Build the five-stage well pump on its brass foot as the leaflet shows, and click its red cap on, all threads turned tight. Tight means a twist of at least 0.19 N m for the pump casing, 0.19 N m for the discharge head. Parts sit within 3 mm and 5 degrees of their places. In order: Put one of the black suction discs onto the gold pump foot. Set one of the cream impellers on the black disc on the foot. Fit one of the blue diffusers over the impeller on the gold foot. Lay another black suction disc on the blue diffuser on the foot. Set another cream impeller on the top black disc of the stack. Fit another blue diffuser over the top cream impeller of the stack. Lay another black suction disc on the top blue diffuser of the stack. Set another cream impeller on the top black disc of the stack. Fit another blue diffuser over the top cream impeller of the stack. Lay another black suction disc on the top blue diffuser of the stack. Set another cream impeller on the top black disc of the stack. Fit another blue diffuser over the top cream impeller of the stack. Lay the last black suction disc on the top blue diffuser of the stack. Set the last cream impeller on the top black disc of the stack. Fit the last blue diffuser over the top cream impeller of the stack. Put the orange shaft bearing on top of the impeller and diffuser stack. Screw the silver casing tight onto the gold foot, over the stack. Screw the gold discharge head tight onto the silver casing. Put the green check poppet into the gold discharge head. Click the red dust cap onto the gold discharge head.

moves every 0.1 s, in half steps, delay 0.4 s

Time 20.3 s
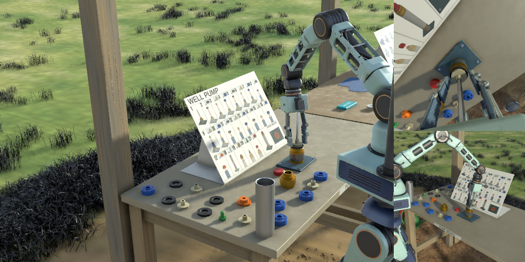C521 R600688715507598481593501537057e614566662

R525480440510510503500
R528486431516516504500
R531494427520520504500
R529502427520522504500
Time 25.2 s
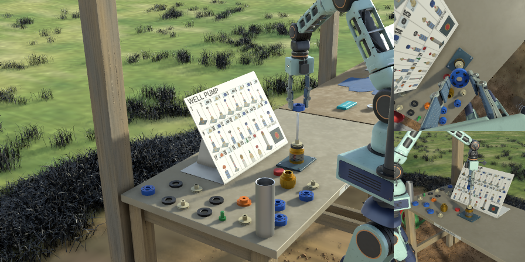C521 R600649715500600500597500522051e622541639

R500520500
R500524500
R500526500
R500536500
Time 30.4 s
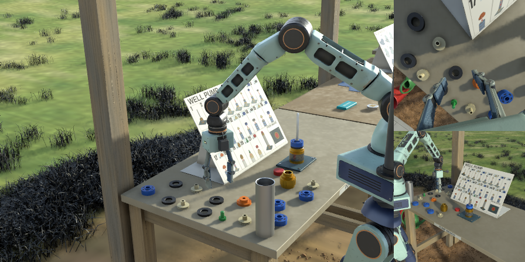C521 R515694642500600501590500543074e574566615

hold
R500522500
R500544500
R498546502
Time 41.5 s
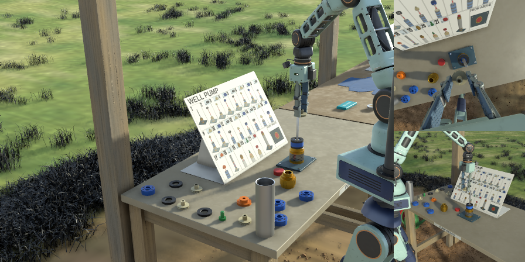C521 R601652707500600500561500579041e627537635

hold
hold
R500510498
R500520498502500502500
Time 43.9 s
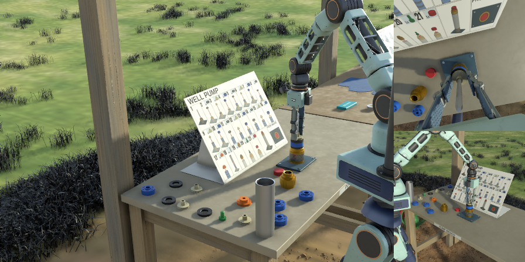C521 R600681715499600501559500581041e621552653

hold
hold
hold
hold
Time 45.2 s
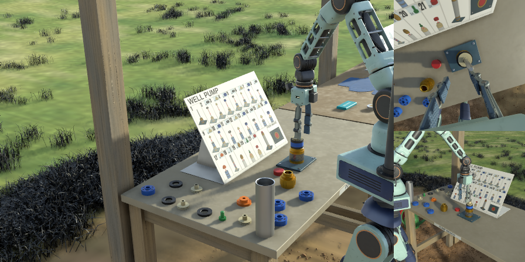C521 R602674700500600501567499574062e623543643

R483518403493498493500
R483528403493498493500
R483536405493498493500
R484544410493498493500
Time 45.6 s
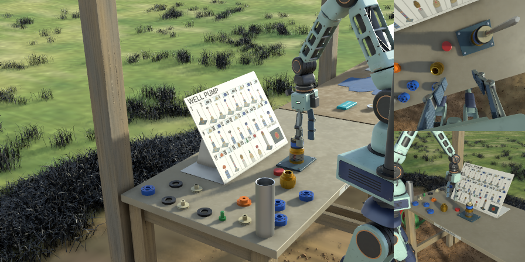C521 R600673678505600496566500575074e622537632

R486548416493498495500
R489552424494498495500
R491550443496500496500
R493548457496500498500
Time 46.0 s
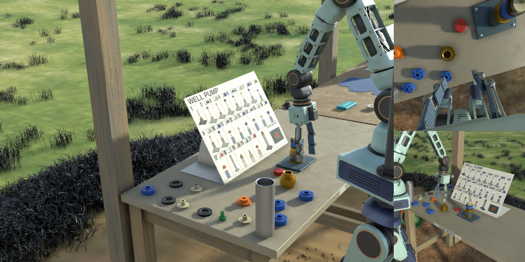C521 R596680657510599492564499576074e617536626

R497540470
R500522484
hold
hold
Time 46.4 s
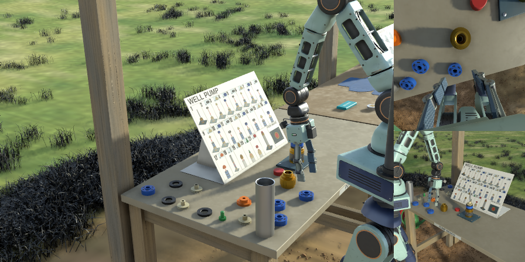C521 R593691642514598489564499577074e607541626

hold
R500500500
R500504500
R498524500
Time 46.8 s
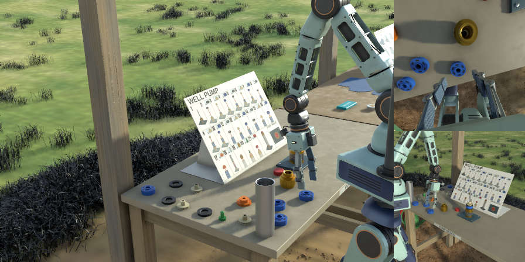C521 R593695639514598488564500577074e603544628

R498544500498500500500
R498548500
R500536500500500500467
R500522498
R500514498
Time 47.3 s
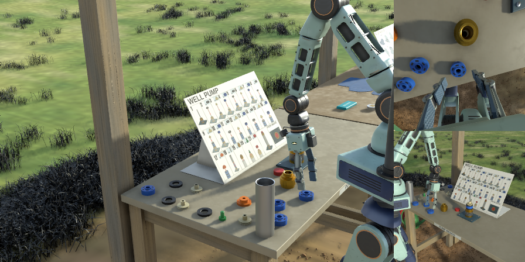C521 R593697639514598488564500577074e602545630

R500508500
hold
hold
hold
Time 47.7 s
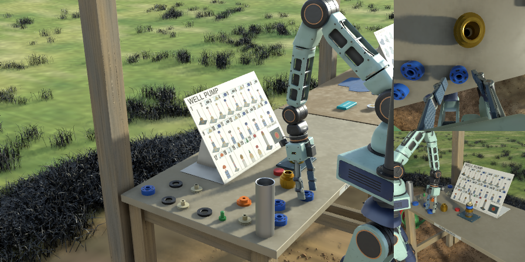C521 R593706639514598487564501577068e597552635

hold
R501480508
R502458518
R503440530e537460476
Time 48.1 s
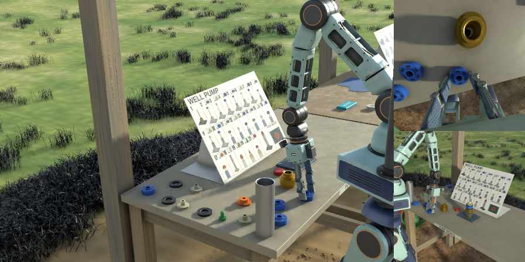C521 R593706639514598487564501577051e596553635

R503432543
R504428555
R506424567498502498500
R506424573
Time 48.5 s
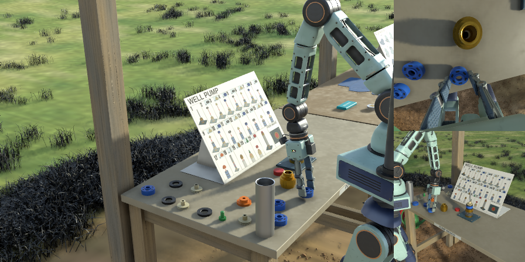C521 R593702641514598487564501577051e600549633

R505426577500502500500
R507430579
R508430586500502500500
R506436585500502498500
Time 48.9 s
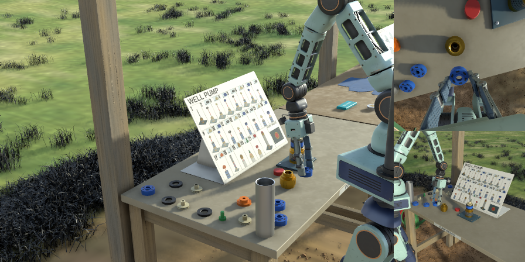C521 R594686652514598487564501577051e610541629

R506438589
R508442587500502500500
R508444591500504500500
R508452591
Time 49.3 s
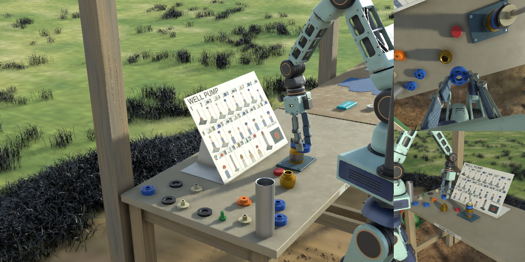C521 R596670669514598486565501576051e617537629

R507456593
R508466589
R507478577502502500500
R505488565
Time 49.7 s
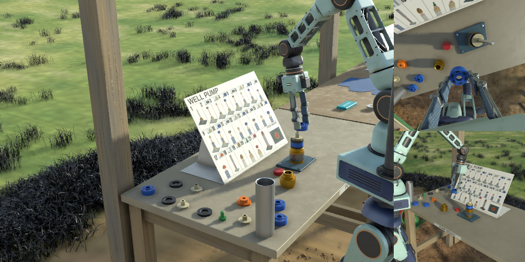C521 R598657689514598486567501574051e619539634

R504496551
R501502526
hold
hold
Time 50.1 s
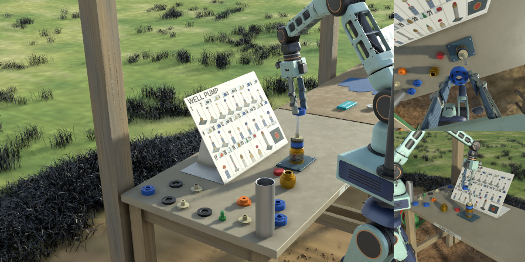C521 R599649708514598486568501574051e618545643

hold
R500510500
R502520500
R502524498
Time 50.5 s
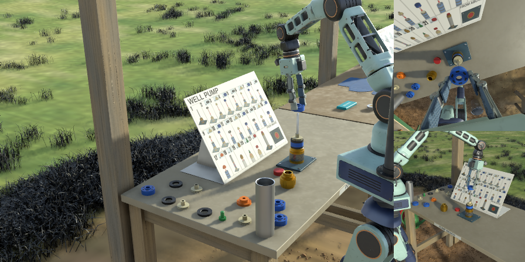C521 R600648715514598486568501574051e618549648

R500524498
R500536500
R498550502
R500564500
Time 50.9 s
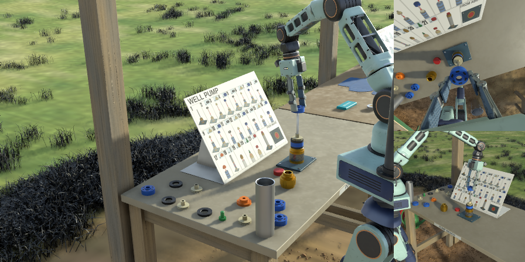C521 R600650715514598486568500574051e618549648

R500566500
R500572498
R500568500
R498550502502506500500
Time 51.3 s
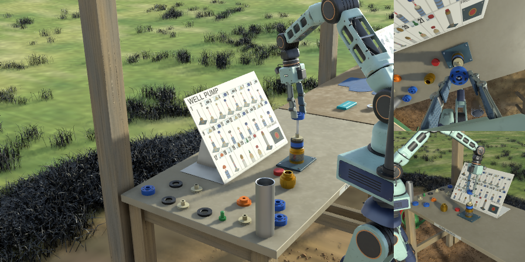C521 R600659715514598486568501574051e616552651

R496526504502512500500
R500510498500518500500
R503508494500522502500
R500506498500524502500
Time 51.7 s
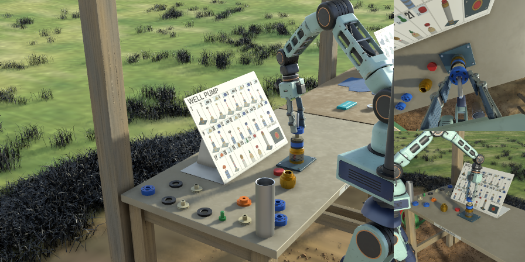C521 R600674715514598486568501574051e614557655

R498504500500522500500
R498508500500520500500e490510503
R498512500500516500515
hold
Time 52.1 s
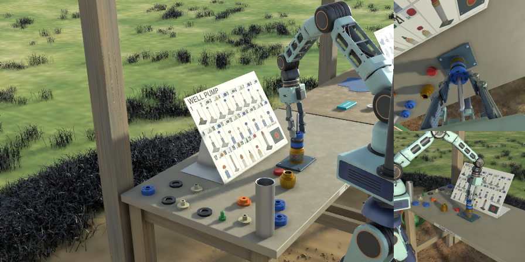C521 R600678715512598485577500564051e614559657

R498512498498502500500
hold
hold
hold
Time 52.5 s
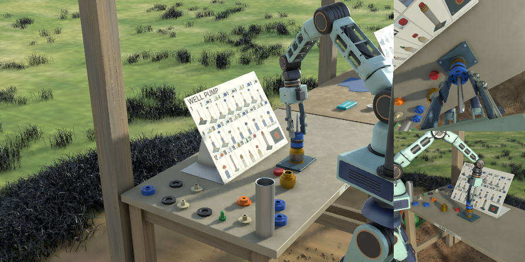C521 R600678715509598484585500552051e612560657

hold
R507488477
R508476451
R494468429502496500500
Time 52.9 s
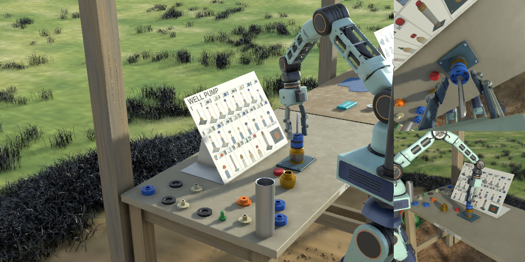C521 R600680714509598483586501551066e612561658

R475472419502494500500
R459478417502494502500
R445484415502492502500
R435490418502490502500
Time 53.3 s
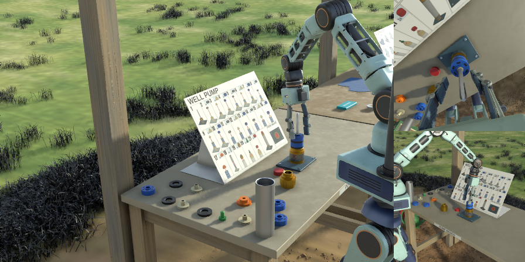C521 R600676707509598483586501552066e613557654

R427494421502490502508
R424496427502490502500
R422500429504490502500
R421504433504490502500
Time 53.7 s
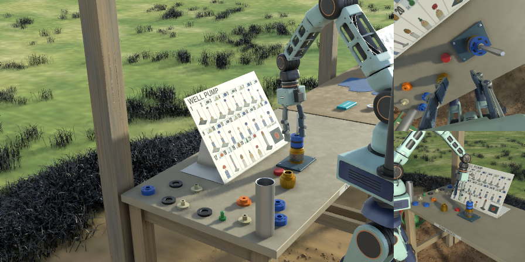C521 R589672687508599487582501558066e612545638

R419506432504488502500
R417508432504488504500
R421510437504490504500
R417512436502488504500
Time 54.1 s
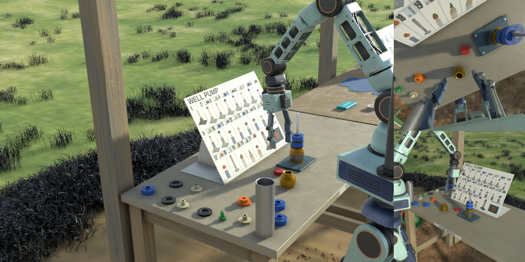C521 R574672673508599490578500563074e608543631

R416514440502488504500
R416516440504490504500
R414518440504490504500
R416520442504488504500
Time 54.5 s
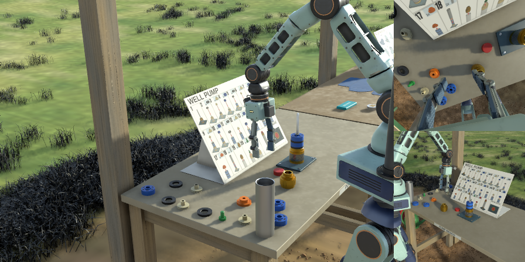C521 R556674659507600493572500569074e601544624

R416524442503488506500
R416528440503490506500
R418530444502490504500
R420536444502490504500
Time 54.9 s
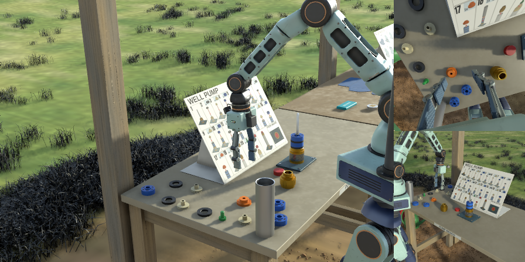C521 R537677646505600496566500575074e592548619

R424540447504492504500
R431542452504494504500
R442544459502494504500
R459542471
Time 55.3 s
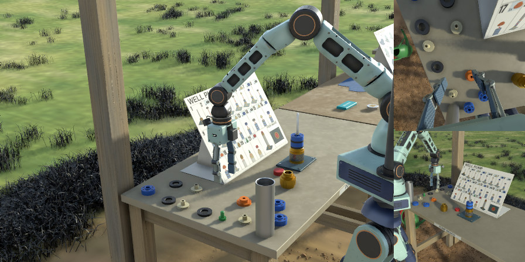C521 R517685632502600499559500581074e579559613

R472536479500496504500
R485522488
hold
hold
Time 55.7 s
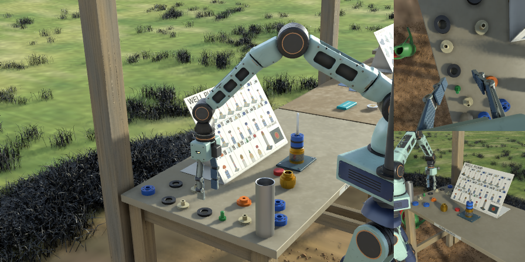C521 R504693623500600500555500583074e572568609

hold
hold
R500522500
R500544498
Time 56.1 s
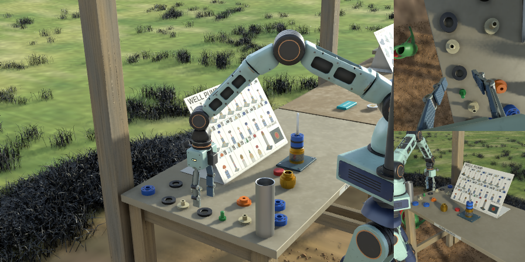C521 R502697621499600500554500584074e569572608

R500548498
R498536500502500500467
R500524500
R500516500500500500500
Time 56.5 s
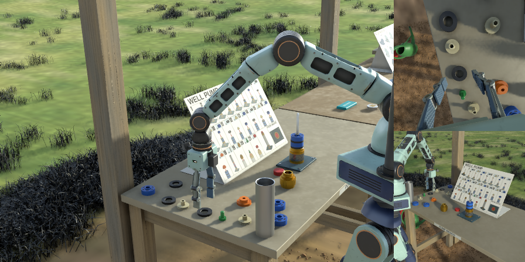C521 R502700621499600500554500584074e569573608

hold
R500502500
hold
hold
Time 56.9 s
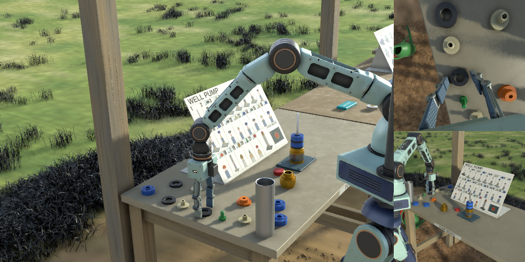C521 R502707621499600501554500584058e566579608

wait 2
R507482507
R516462516
R527448527
R536446534
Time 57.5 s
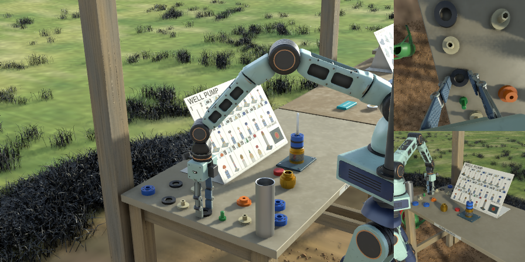C521 R502708621499600501554500584050e566579608

R547442546
R556438555e543440515
R562440559e546444517
R562446559500502498500e548450522
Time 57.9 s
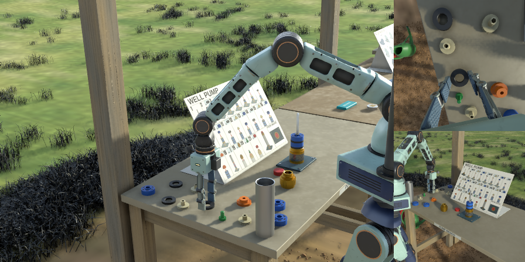C521 R505701624499600501554500584050e569573610

R563448562e550454524
R563448564
R565450564
R567454564
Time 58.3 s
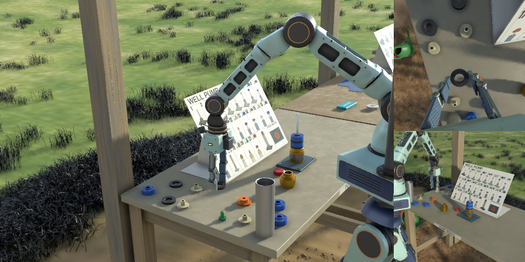C521 R517688635498600501554500584050e579559614

R567456566
R567458566
R569458566
R569460566
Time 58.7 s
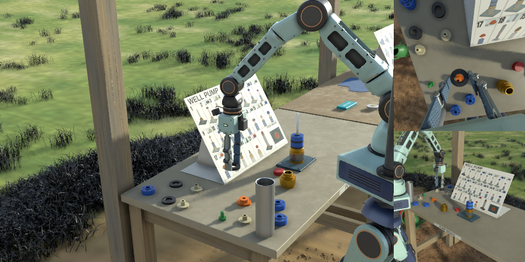C521 R531677649499600501555500584050e590550619

R567462566
R569464568500502498500
R569466566
R569468566
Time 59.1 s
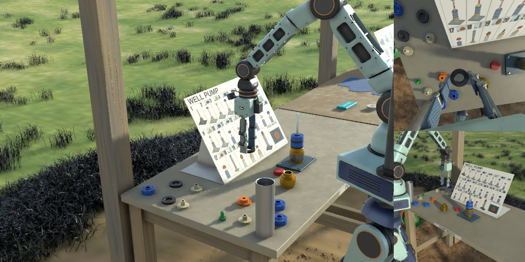C521 R546667663499600501555500584050e602543623

R569470568
R569472568
R570474571
R571478569
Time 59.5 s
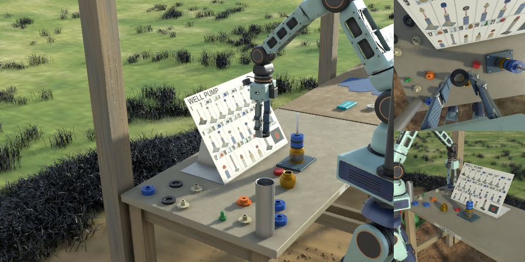C521 R561659678499600501556500583050e611539626

R571482569
R571484569
R565488564
R556496555
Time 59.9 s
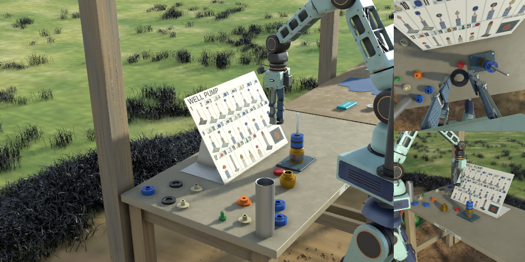C521 R579652695500600501556500583050e620538632

R545500545
R534502534
R520502518
hold
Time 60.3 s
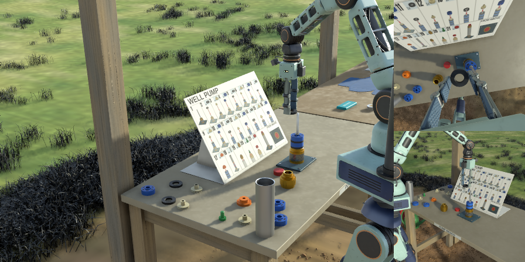C521 R592649707500600500556500583050e623539636

R500500500
hold
R500502500500502500500
R500512500
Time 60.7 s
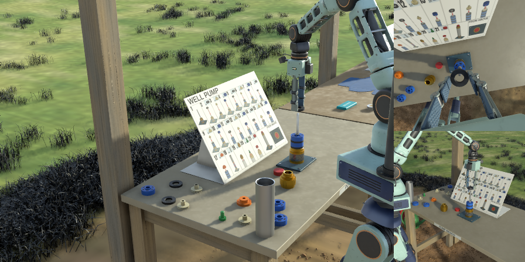C521 R600650715500600501556500583050e625541640

R498528500
R498552500
R500576500
R500592500500500500500e478532536
